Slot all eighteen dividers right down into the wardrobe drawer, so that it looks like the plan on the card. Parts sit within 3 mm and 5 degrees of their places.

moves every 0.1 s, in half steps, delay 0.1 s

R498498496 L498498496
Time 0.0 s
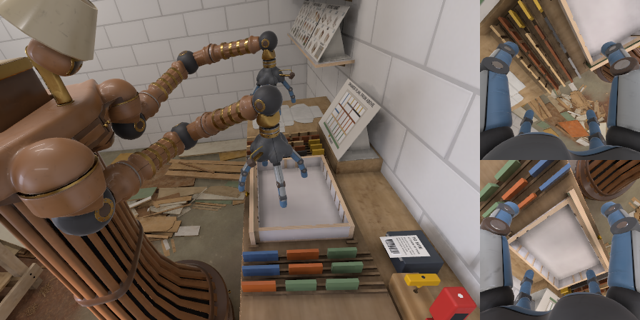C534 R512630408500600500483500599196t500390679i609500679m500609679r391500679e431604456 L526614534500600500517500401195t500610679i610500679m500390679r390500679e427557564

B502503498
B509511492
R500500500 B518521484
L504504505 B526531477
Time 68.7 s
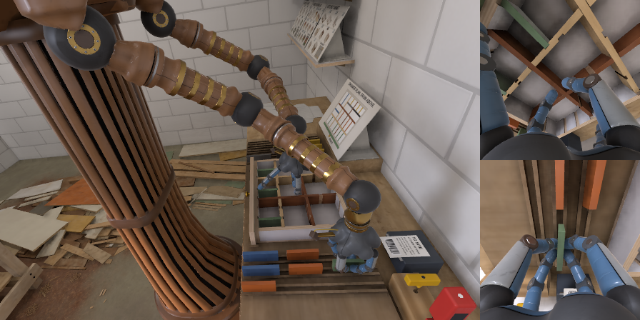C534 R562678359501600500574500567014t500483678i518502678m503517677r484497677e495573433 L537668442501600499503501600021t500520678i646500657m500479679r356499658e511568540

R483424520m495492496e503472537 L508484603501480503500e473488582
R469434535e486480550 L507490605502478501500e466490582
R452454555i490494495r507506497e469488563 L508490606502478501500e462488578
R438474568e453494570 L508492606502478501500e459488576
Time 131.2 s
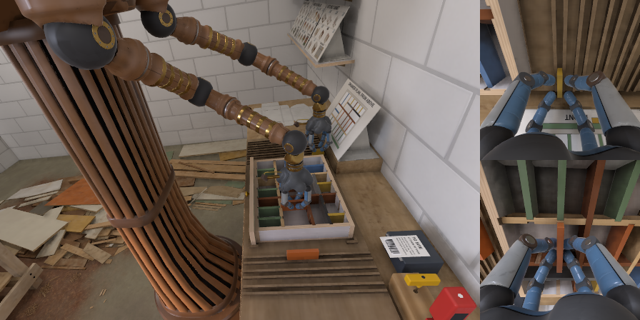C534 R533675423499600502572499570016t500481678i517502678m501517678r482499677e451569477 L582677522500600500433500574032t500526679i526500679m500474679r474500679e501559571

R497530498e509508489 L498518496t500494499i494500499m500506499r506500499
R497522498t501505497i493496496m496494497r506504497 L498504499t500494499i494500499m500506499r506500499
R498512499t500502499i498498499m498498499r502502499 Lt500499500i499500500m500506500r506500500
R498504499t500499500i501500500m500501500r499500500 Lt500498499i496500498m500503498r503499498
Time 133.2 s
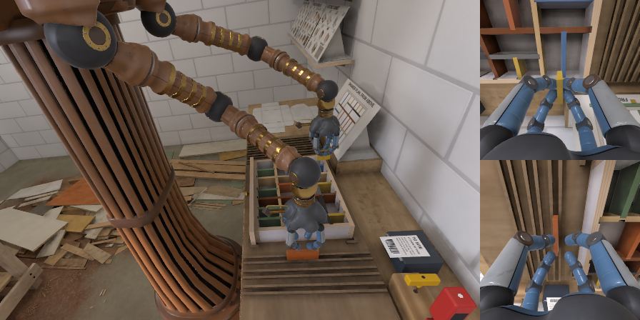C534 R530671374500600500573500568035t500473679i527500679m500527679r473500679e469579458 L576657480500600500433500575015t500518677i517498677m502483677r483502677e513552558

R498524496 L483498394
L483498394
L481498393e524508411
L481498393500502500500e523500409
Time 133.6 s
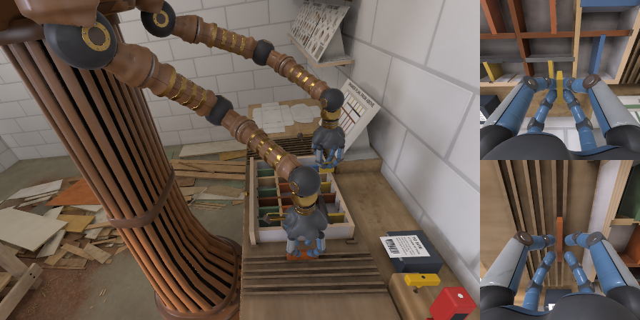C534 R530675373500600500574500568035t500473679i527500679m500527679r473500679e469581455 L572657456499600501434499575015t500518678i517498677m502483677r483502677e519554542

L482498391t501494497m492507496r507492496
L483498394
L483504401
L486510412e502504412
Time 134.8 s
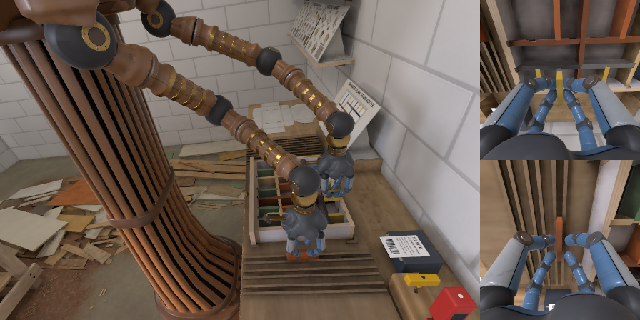C534 R530675373500600500574500568035t500473679i527500679m500527679r473500679e469581455 L568663421499600501435499576015t500518678i517498677m502483677r483502677e522557508

Lt501494497
L501500498502500501500t501494496
L503504499t501493496
L500508500502500501500t501494497
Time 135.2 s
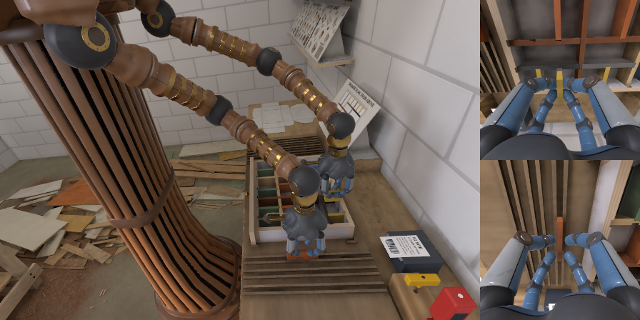C534 R530675373500600500574500568035t500473679i527500679m500527679r473500679e469581455 L568663421499600501435498576015t500518677i517498677m502483677r483502677e522557507

L498510499t501494497
L497510498t501494497
L497510501t501493497
L497510501t502493497
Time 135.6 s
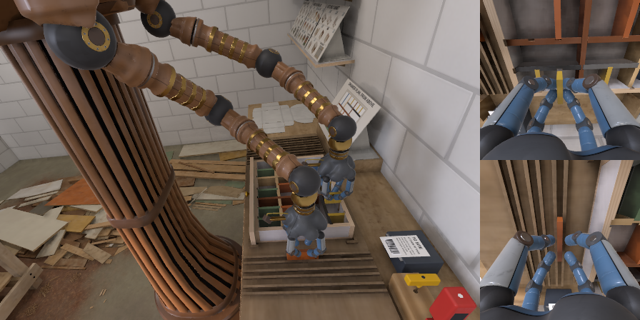C534 R530675373500600500573500568035t500473679i527500679m500527679r473500679e469581455 L568666421498600502435497576015t500518677i517498677m502483677r483502677e521558505

L497508501t502494496
L497508501t502494496i491509495
L497506501t502494496
L497502501t502494497
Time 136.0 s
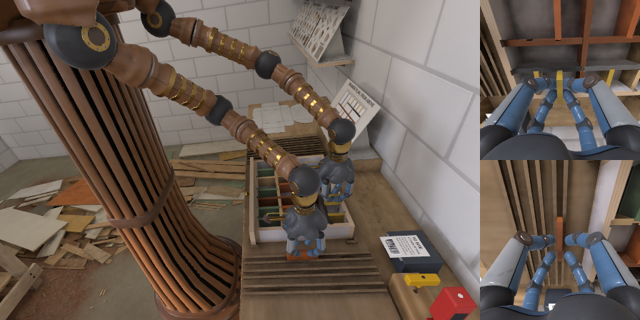C534 R530675373500600500574500568035t500473679i527500679m500527679r473500679e469581455 L568668421498600502435497576015t500518677i517498677m502483677r483502677e521559504

Lt502494497
Lt502494497
Lt502493497
Lt502493497
Lt502494497
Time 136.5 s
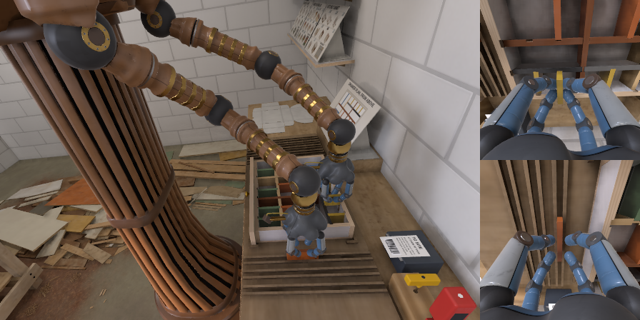C534 R530675373500600500574500568035t500473679i527500679m500527679r473500679e469581455 L568668421498600502435497576015t500518678i517498677m502483677r483502677e520560504

L498498503t502494496
Lt502494496
Lt502494497
Lt502494497
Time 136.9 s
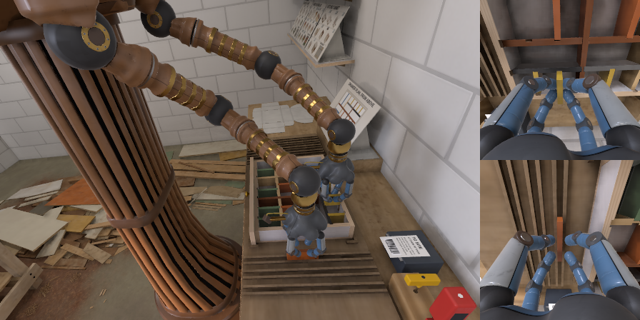C534 R530675373500600500574500568035t500473679i527500679m500527679r473500679e469581455 L568668421498600502435498576015t500518677i517498677m502483677r483502677e520560504

L497498501t502493497
R498500499 L497500501t502493497
R498514499 L497510501t502493497
R500530500500502500500t500503500i497500500m500498500r502500500 L497522501t502494496
R499536502t500505500i495500500m500495500r505500500 L497528501t502494496
R497532501t500505500i495500500 L497526501t502494496
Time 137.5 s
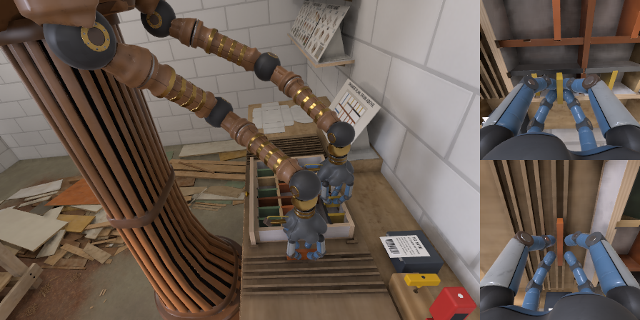C534 R531679373500600500574500567034t500474679i527500679m500527679r474500679e469582454 L568671421498600502435498576015t500518678i517498677m502483677r483502677e520561503

R497518498498500499500t500505500i495500500m500495500r505500500 L497520501t502494497r506492497
R497504501t500505500i495500500m500495500r505500500 L497514501t501495498i494504497m496506497r505496498
Rt500505500i495500500m500495500r505500500 L497508501t500498499i498502499m498502499r502498499
Rt500500499i499500500m500499500r502500500 Lt500501500i501500500m500499500r499500500
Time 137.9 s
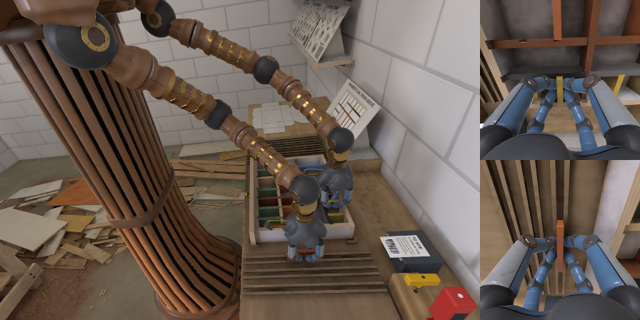C534 R531683373500600500574500567021t500480679i521501680m500521679r480500679e468584452 L568676421498600502435497576015t500518678i517497677m502483677r483502677e518563501

Rt500503498i494499497m499495497r504500497 L497500501i501501500m500499500
R498496499t500506496i490499494m499491495r508501495 L496496502t500502500i502501500m499498500r498499500
R498478499t500509495i487499492m499488493r511501493 L495476509t500503500i502501500m499497500r497499500e510486511
R497454501t500508496i488498494r510502495 L491456518i502501500
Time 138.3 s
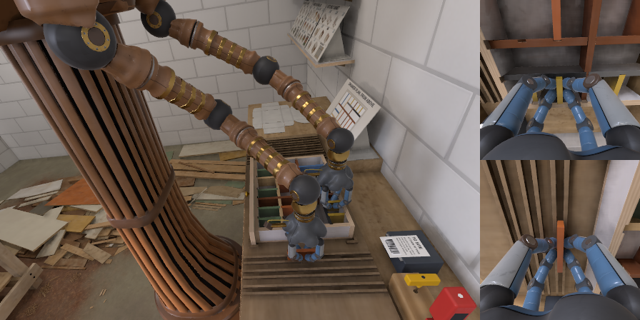C534 R531683373500600500574500567018t500482678i519502678m501519678r482499678e468584453 L568676421498600502435497576019t500520678i519497678m503481678r481502677e518564501

R496434502i490496495m498491495e516476517 L489446545i501502499
R497422505i491494496m496493496r508504496e518472520 L480452575m499500499
R500422523e509470527 L476466593t500501500i502501500m499499500r498499500
R501432545e498468534 L475480602t500502501i503501501m499497501r497499501
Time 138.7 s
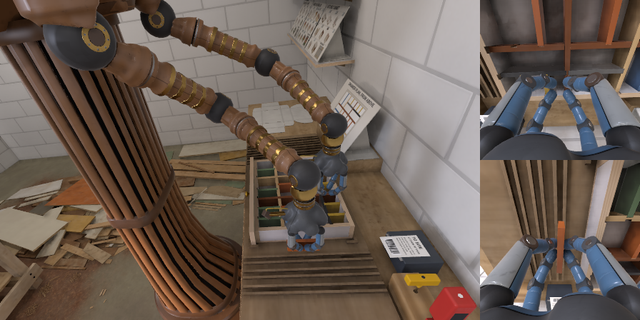C534 R530668374501600499574500567015t500482678i517503678m502517677r483498677e470579457 L565666433499600502435498576023t500522678i521498677m502479677r479502677e521560516

R501452568502498501500e483468543 L473488605t500502501m499497501r497499501
R501474587i491493495r508505496e472472546 L472492607500498500500t500502501i502501501m499498501
R501492594501498503500e465474546 L473492605i502501501r498499501
R503500595e465476542 L472492604m499499501
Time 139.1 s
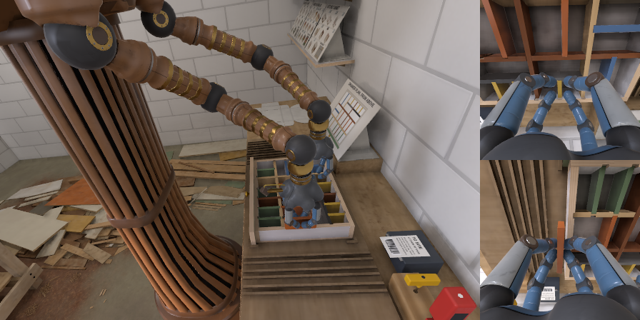C534 R531659390500600500573500568015t500482678i517503678m502517677r483498677e465573467 L560664456500600501434499575028t500524679i524499678m501476678r477501678e517559541

R501512587502496501500t500507496i491492495m495493496r508506496e469482532 L472492604
R501522571e474490519 L474492604
R498532541e488502504 L475492602
R498534515 L474492601
